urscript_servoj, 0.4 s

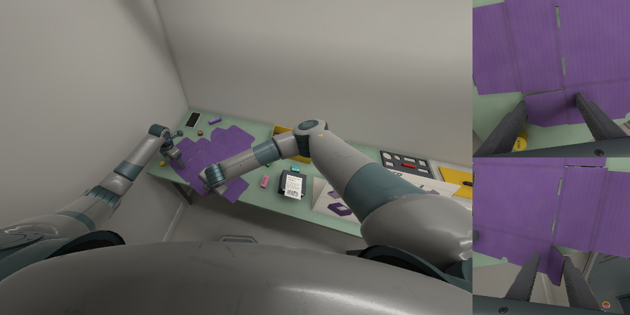R joints 65 1 -115 102 -138 64 -26, 417 151 54, 18 25 -95, -56 -77 -31, 40. L joints 25 33 -29 83 39 -92 -17, 577 369 15, 0 0 -100, -59 -81 0, 85. Torso joints 896. Base. Head 3 57. Camera 124 4 807, 54 3 -84, 5 -100 0
servoj([1.1379, 0.0201, -2.0092, 1.7734, -2.4064, 1.1122, -0.4588]) # right
rq_move(175) # right
servoj([0.4298, 0.5810, -0.5051, 1.4525, 0.6881, -1.5998, -0.2912]) # left
rq_move(85) # left
set_torso([0.896])
set_base([0.000, 0.000, 0.0000])
set_head([0.0491, 0.9989])

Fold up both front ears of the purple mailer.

servoj([1.0752, -0.0183, -2.0008, 1.6230, -2.5350, 0.9937, -0.4721]) # right
servoj([0.4485, 0.5772, -0.4901, 1.4062, 0.7477, -1.6187, -0.3285]) # left
rq_move(95) # left
